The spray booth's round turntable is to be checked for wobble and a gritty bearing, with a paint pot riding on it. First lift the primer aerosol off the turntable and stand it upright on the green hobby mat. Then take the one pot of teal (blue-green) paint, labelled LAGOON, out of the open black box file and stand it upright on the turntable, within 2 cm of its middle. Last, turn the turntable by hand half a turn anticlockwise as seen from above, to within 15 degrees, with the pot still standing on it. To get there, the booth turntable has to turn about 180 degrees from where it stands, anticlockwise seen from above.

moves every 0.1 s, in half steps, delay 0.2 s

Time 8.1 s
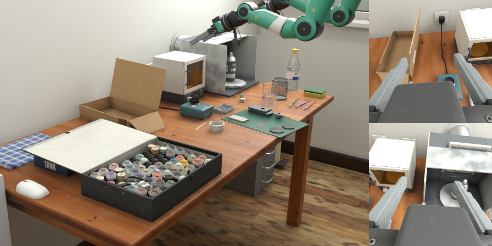C520 R572578807431553548557500582080e664559744 L515585725431554548557500582080e608559661

hold
B500499502
B499498509
B499495519
B498492529
B498490537
B497488546
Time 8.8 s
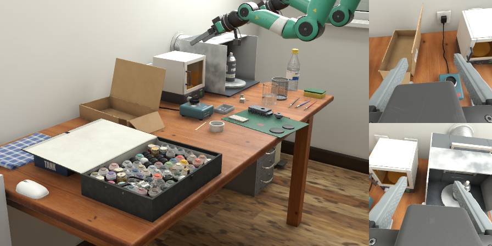C520 R570578806429554546555500584080e663559745 L515585722430554546555500584080e609559661

B497485554
B496483561
B496482567
B496480573
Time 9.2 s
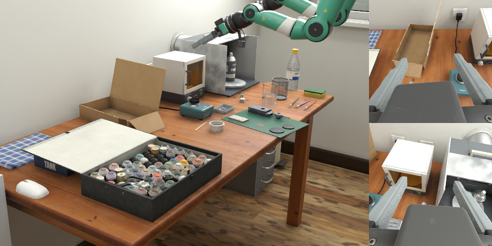C520 R559578797424554537544500590080e659559749 L516585707424554537544500590080e617559659

B496479578
B496478582
B495477584
B495477585
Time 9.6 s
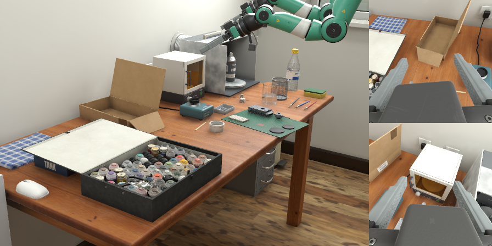C520 R545578781418554521524500597080e653559754 L521585684418554521524500597080e630559657

B495477585
B496477584
B496478582
B496479579
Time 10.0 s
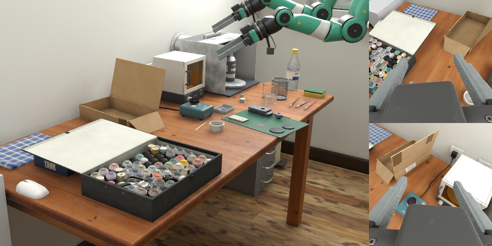C520 R532578758416554500500500600080e644559759 L533585658416554500500500600080e645559659

B496480575
B496481570
B496482564
B497484557
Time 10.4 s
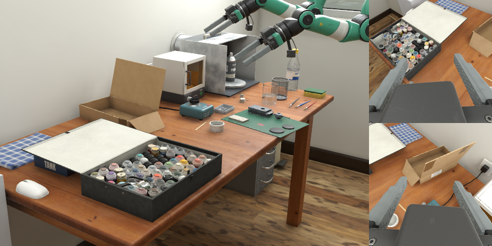C520 R526578735418554481477500597080e634559760 L549585638418554481477500597080e659559664

B497487549
B498489541
B498492532
B498494523
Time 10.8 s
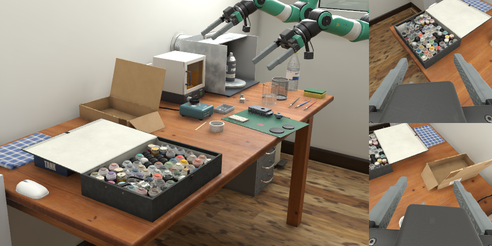C520 R525578717422554467461500592080e627559761 L564585625423554467461500592080e667559669

B499497513
hold
hold
hold
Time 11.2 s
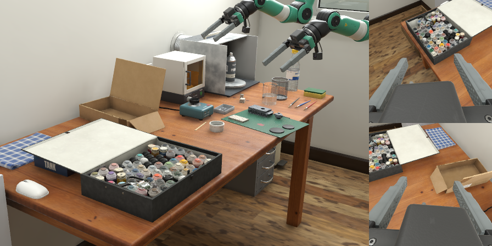C520 R525578709425554461454500589080e624559760 L571585621425554461454500589080e671559672

hold
hold
R502516520500504500500
R506532540500508498500
R510548557502510496500
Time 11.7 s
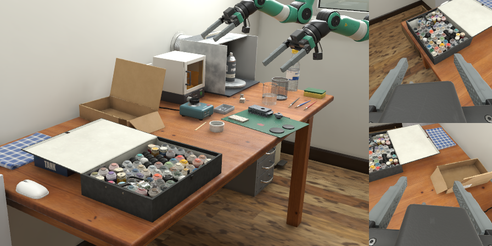C520 R525578709425553461454500589080e624559760 L571585620425554461454500589080e671559672

R513552559503510494500
R515556559503510494500
R517558559503510492500
R521570576505512491500
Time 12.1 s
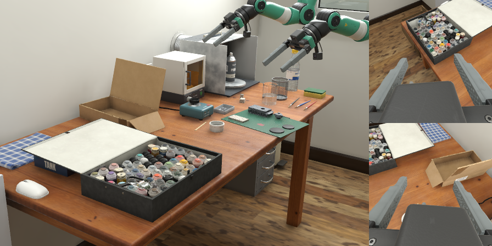C520 R527585717424556465458500591080e628560763 L571585620425554461454500589080e671559672

R525578594505516489500
R530582611505522489500
R536578621505524487500
R540568628505526487500
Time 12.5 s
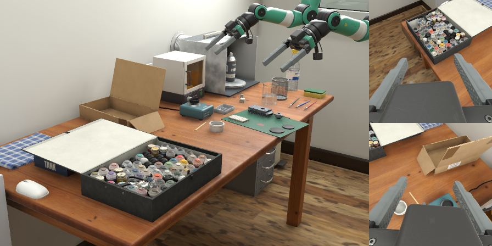C520 R530596730425560472465500594080e633562767 L571585620425554461454500589080e671559672

R543560632503528488500
R547556634503530488500
R553554633502532486500
R559550632502532486500
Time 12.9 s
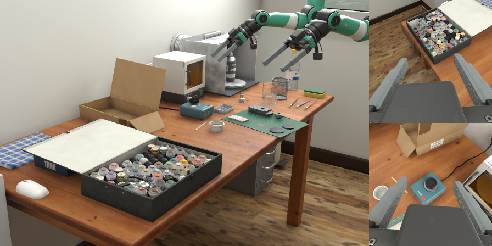C520 R536607750426565483479501598080e641563771 L571585620425554461454500589080e671559672

R567548629502534486500
R572546627502536486500
R576544626503536488500
R576542626501538488500
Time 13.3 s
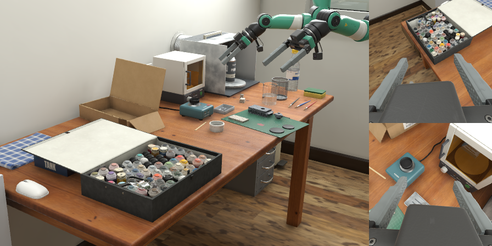C520 R546616771430571497496501600080e649563772 L571585620425554461454500589080e671559672

R577538628501540488500
R575534631499542490500
R573530633499544490500
R569528635499544492500
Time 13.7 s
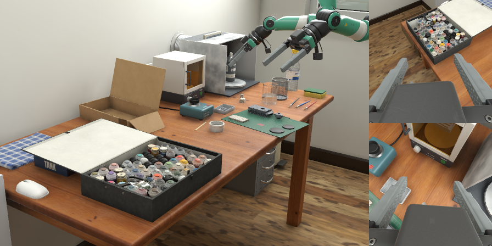C520 R558622791435576510517501599080e655563770 L571585620425554461454500589080e671559672

R568528637499544492500
R562526638499544494500
R558526640502544496500
R552524641502544498500
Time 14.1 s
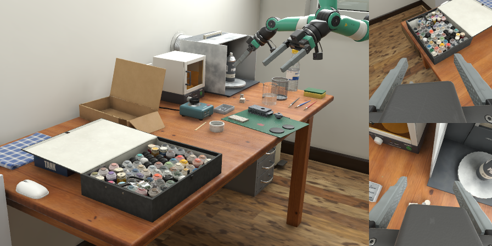C520 R569627812442578524539501592080e655563766 L571585620425554461454500589080e671559672

R549524635502542500500
R541518614502534500500
R532514587502526500500
R520508554502516498500
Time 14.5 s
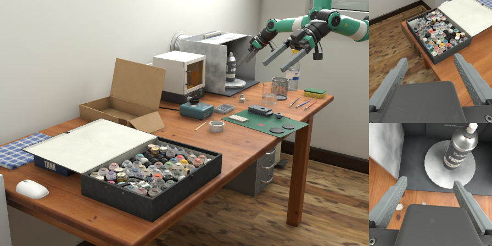C520 R578631834450579536559501581080e649563769 L571585620425554461454500589080e671559672

hold
hold
R500500502500502500500
hold
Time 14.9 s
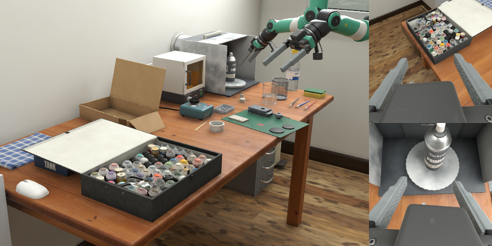C520 R581632843454579541566500575080e646563772 L571585620425554461454500589080e671559672

hold
R500504500 L500504500
R500516500e500516500 L500516500e500516500
R500532500e500532500 L500532500e500532500
R500540500e500544500 L500540500e500544500
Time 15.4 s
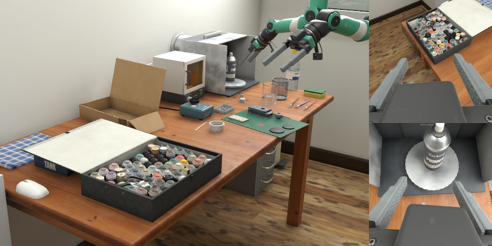C520 R581633843454579541567500575080e646563772 L571585620425554461454500589080e671559672

R500534500e500538500 L500534500e500538500
hold
hold
hold
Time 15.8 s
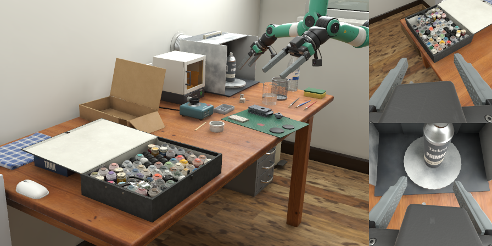C520 R581638843454579541567500575080e646569772 L571591620425554461454500589080e671565672

R500502500 L500502500
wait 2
R482506518
R464514538
R440520561
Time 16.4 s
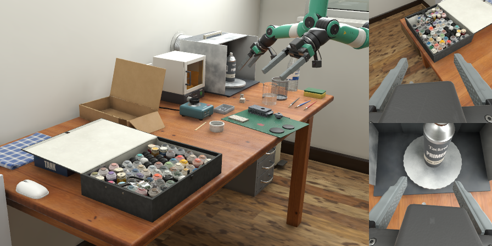C520 R581639843454579541567500575080e646570772 L571592620425554461454500589080e671566672

R430524574
R428524572
R433520568
R443516553
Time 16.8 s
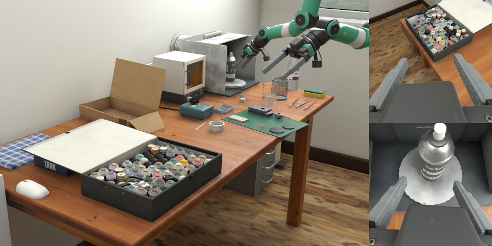C520 R572642852454579541567500575080e638569782 L571592620425554461454500589080e671566672

R456512541
R473508525
hold
R496502504
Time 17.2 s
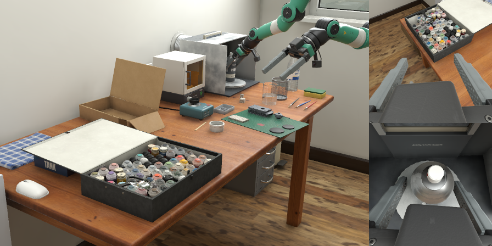C520 R563645861454579541567500575080e626563796 L571592620425554461454500589080e671566672

hold
hold
hold
R500500500500500500460
R500500500500500500460
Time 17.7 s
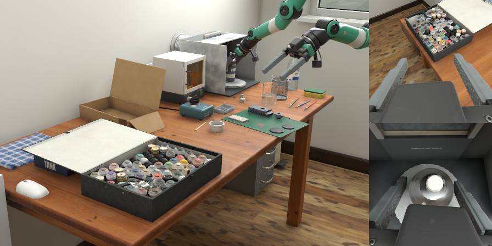C520 R562645862454579541567500575080e623561799 L571592620425554461454500589080e671566672

R500500500500500500460
hold
R500500500500500500460
R500500500500500500460
R500500500500500500490
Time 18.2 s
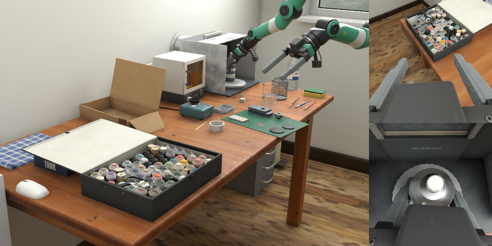C520 R562645862454579541567500575052e623561799 L571592620425554461454500589080e671566672

R500500500500500500490
R504488496500500500490
R509464487
R522450463500494500500
R538452429500488500500
R553468398500482500500
